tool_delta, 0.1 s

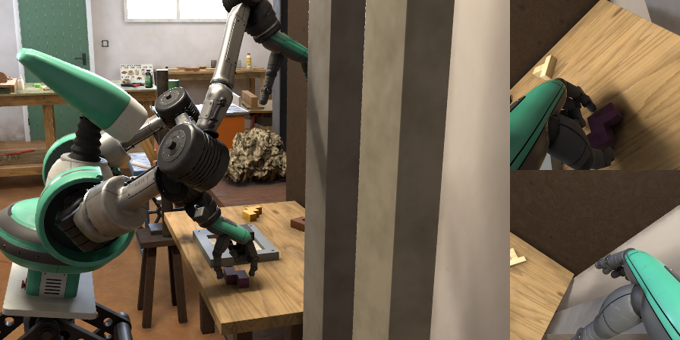R 73 149 1224, 0 100 0, 96 0 29, 96, tips 15 -12 123, 21 106 124, 4 106 125, -13 107 122, -28 104 102. L -44 558 1301, 0 100 0, -98 0 -21, 38, tips 15 -11 124, 15 -83 125, 6 -43 74, -10 -40 66, -22 -39 59. Base. Camera 584, 0 24 97, 100 0 0

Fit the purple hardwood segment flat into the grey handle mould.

R500500500 L500500500500500500499t500498500i500502500m500500500l500500500 B500500500
